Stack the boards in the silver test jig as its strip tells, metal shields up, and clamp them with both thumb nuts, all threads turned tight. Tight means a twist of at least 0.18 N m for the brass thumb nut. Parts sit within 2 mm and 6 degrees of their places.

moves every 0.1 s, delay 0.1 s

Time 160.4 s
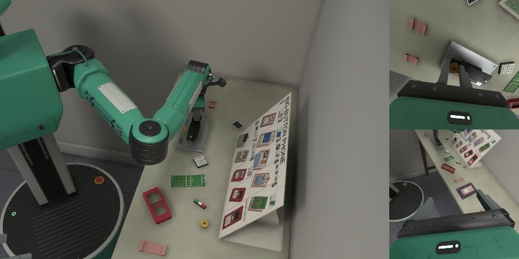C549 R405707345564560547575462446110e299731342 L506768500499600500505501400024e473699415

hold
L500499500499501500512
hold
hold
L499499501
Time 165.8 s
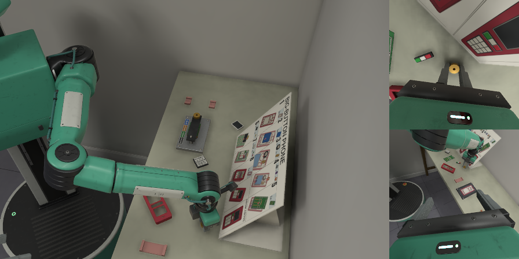C549 R404707345564560547575462446110e299731342 L512779394500600500534499406024e423697395

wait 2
L500489501
L501477502
L504464507
L508458514
L514463526
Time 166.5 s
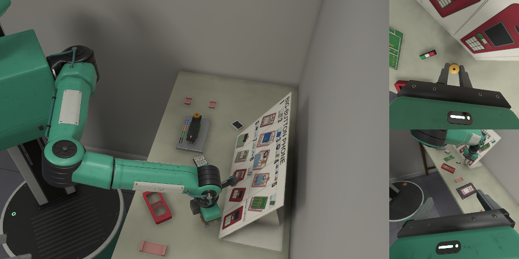C549 R405707345564560547575462446110e299731342 L513770395500600500534499406024e422693395

L521474536
L523487543
L519495548e527494506
L509498550500494500500e520495505
L500498551500488500500e515497504
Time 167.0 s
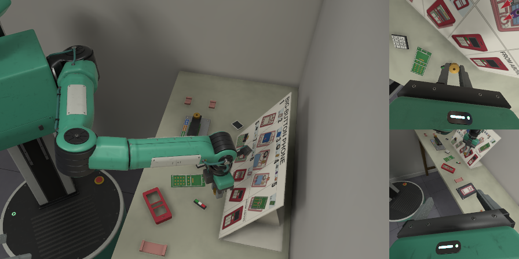C549 R405707345564560547575462446110e299731342 L522759414500600500534500406024e433686398

L493498550501485500500e510498503
L487498549501483500500e508497503
L483499548500482500500
L480499548500482500500
L478499547500482500500
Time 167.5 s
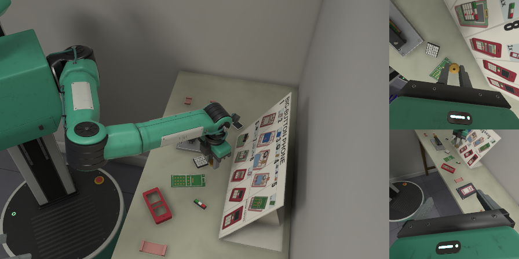C549 R405707345564560547575462446110e299731342 L518758441500600499559499419024e438683400

L478499546500482500500
L478500545501482501500
L478503544501482501500
L480506540500484500500e517501506
L483508534500486500500e516503505
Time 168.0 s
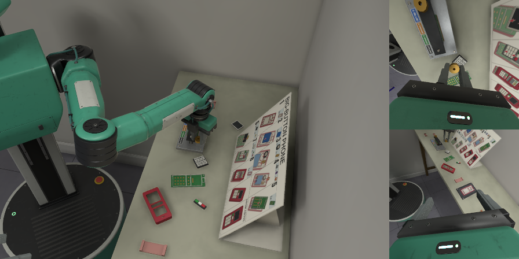C549 R405707345564560547575462446110e299731342 L507759466500600499583500444024e444683402

L489511522500491500500e512506503
L494512511501495500500
L498507503
L499501501500499500500
hold
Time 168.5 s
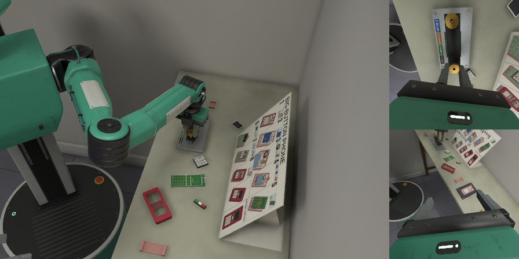C549 R405707345564560547575463446110e299731342 L502765476500600500590500457024e450685404

hold
hold
hold
L500500500
L500502500
L499504500
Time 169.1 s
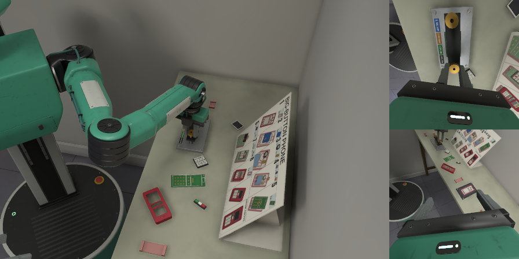C549 R405707345564560547575462446110e299731342 L502765476500600499591499458024e450685404

L499504500
L499504501
L500504501
L500503501
hold
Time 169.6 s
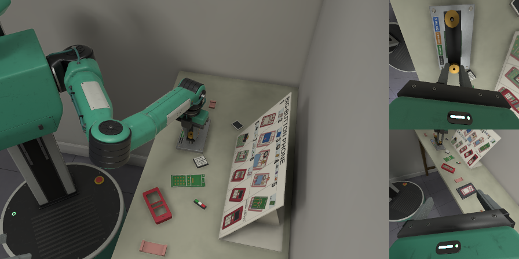C549 R404707345564560547575462446110e299731342 L502767475500600499591500458024e451686404

hold
L500501501501514500500
L500501501501529500500
L500501501501541500500
L500501501500550500500
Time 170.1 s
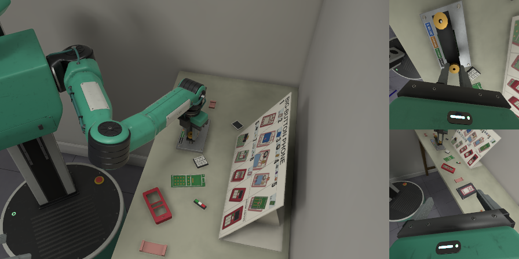C549 R404707345564560547575462446110e299731342 L502767475500600500576500434024e450687403

L500501501500554500500e499502500
L500501501500555500500
L500501501500555500500
L500501501500555500500
L500501501500554500500e500501501
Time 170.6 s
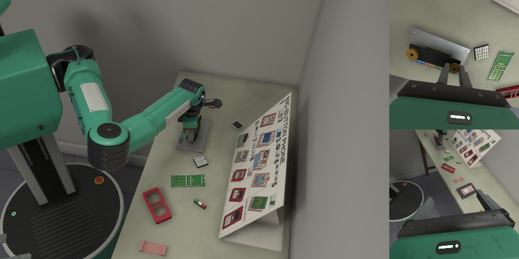C549 R404707345564560547575462446110e299731342 L501767476500600501486501401024e450688403

L500501501500555501500
L500501501500555501500
L500501501499555500500
L500501501499555500500
L500501501500553501500e500501500
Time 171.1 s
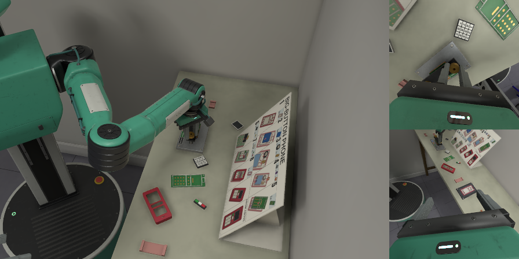C549 R404707345564560547575462446110e299731342 L502767476501600500409501460024e450689403

L500501501500544501500
L500501501500532501500
L500499501500517500500
L500497501
hold
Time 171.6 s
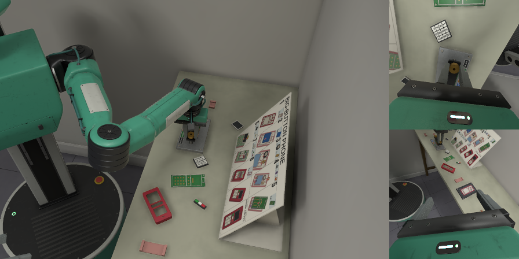C549 R405707345564560547575462446110e299731342 L502767476500600501402500518024e450689403

hold
hold
L500499501500500500512
L500501501500498500500
L500501501500487500500
L499501500500474500500
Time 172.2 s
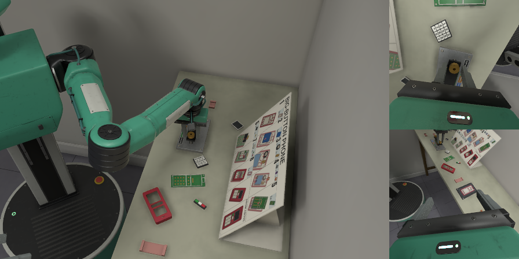C549 R405707345564560547575462446110e299731342 L502767476500600501401500514036e450689403

L499500500500462500500
L499499501500453500500
L500499501500450500500
L500499501500449499500e499497500
L499499501500449499500
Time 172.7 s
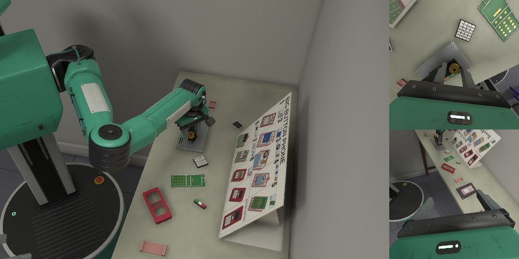C549 R405707345564560547575462446110e299731342 L502767476500600501420500440036e450689403

L499499501500449500500
L499499500500449500500
L500499500500449500500
L500499501500449500500
L500499501500449500500
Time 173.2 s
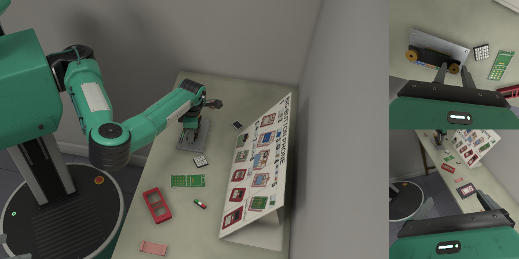C549 R405707345564560547575462446110e299731342 L502767475500600500504500400036e450688403

L499499501501449500500e497498499
L499499500501449500500
L499499500500449499500
L500499501500448499500
L500499501500448500500
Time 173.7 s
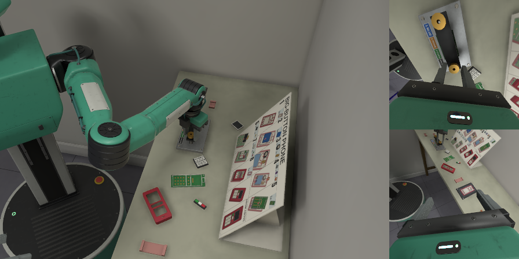C549 R405707345564560547575462446110e299731342 L502767475500600500584500446036e450688403

L500499501500449500500
L499499501500449500500e499498500
L499499501500449500500
L500499501500449500500
L500500501501449500500
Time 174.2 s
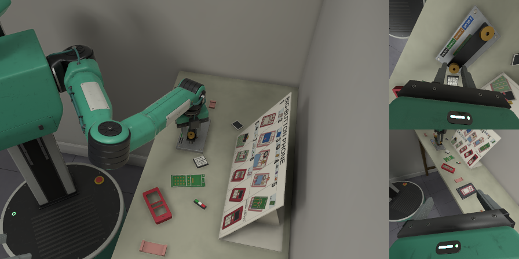C549 R405707345564560547575462446110e299731342 L502767475500600500593500538036e450687403

L500500501501449500500
L499499501500449500500e499496500
L499499501500449500500
L500499501500451500500
L500499501500459499500
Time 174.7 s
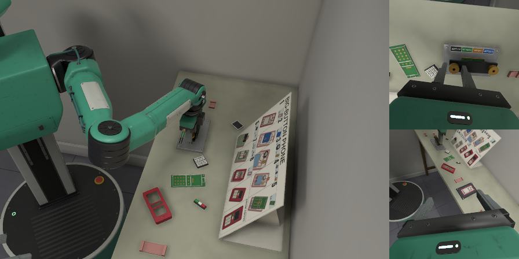C549 R405707345564560547575462446110e299731342 L502767476500600501523499597036e450686403

L500499501500470499500
L499499500500484500500
hold
hold
hold
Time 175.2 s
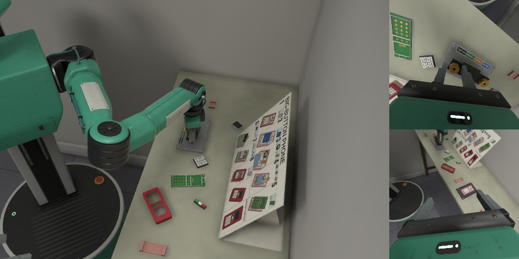C549 R405707345564560547575462446110e299731342 L502767475500600501486499599036e450687403

hold
L498499501500503500480
L498499501500514500500
L499499501499527500500
L500500501499541500500
L500500501500550500500e499498500
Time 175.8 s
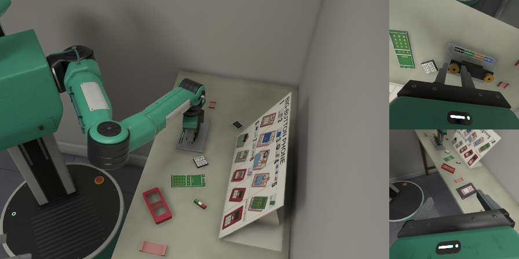C549 R405707345564560547575462446110e299731342 L501767476500600500515500599025e450687403

L500500500500554500500
L500500500500555500500
L500500500500555500500
L499500500499555500500
L499500500499555501500
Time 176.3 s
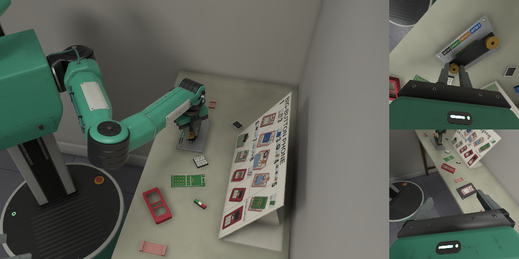C549 R405707345564560547575462446110e299731342 L502767476500600501592499540024e450687403

L499500500500554501500e499499500
L499500500500555500500
L499500499499555501500
L498500499499555501500
L498500500499555501500
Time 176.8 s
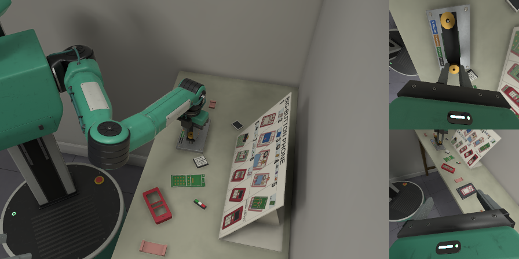C549 R405707345564560547575462446110e299731342 L502767476500600501582500443024e450687403

L498500500500555501500
L498500500499555500500
L498500500499555501500e499499499
L498500500500555501500
L498500500500555501500
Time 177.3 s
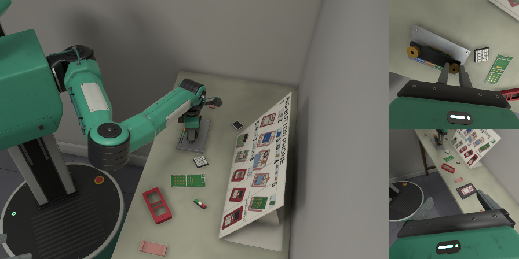C549 R405707345564560547575462446110e299731342 L502767475500600501493501400024e450688403

L498500501500554501500
L498500501500555501500e499500500
L498500501500555501500
L498500501499555501500
L498500501499553501500
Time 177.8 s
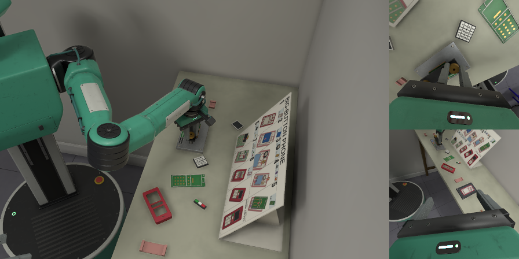C549 R405707345564560547575462446110e299731342 L502767475501600501411501455024e449688403

L498500501500543501500
L498500501500529501512
L499500501500503501500
L499500501500478500500
L499500501500460500500e500498501
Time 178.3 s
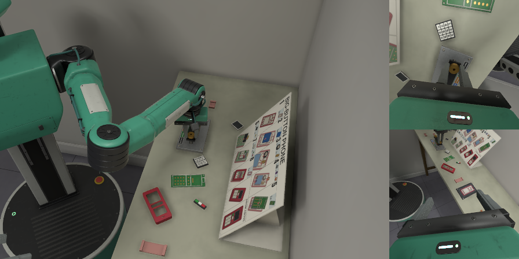C549 R405707345564560547575462446110e299731342 L502767475501600501400501498024e449689403

L499500501500450500500
L499499501500445500500
L499499501500445500500
L500499501500445500500e500498500
L500500501500445500500
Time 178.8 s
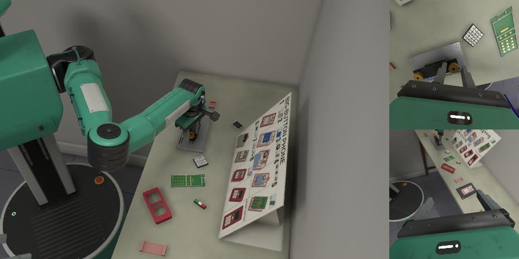C549 R405707345564560547575462446110e299731342 L501767475500600501443501418036e449688403

L500500501500445500500
L499500501500445500500
L499499500501445500500
L499499501501445500500e498498499
L500499501500445499500
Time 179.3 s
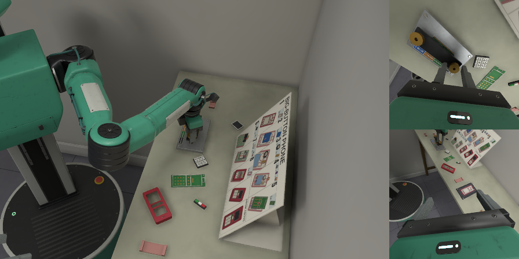C549 R405707345564560547575462446110e299731342 L501767475500600501542501409036e450688403

L500499501500445499500
L500499501500445500500
L500499500500445500500
L499500501501445500500
L499500501501445500500
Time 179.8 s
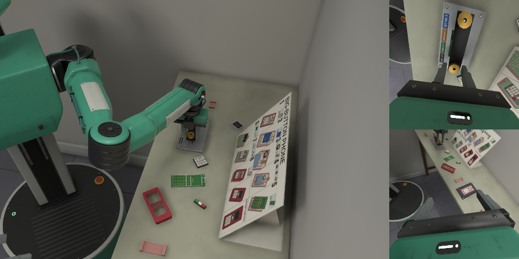C549 R405707345564560547575463446110e299731342 L501767475500600500599500489036e450687403

L500499501500445500500e500497501
L500499501500445499500
L499499501500445500500
L499499500500445500500
L500499501500445500500e500499500
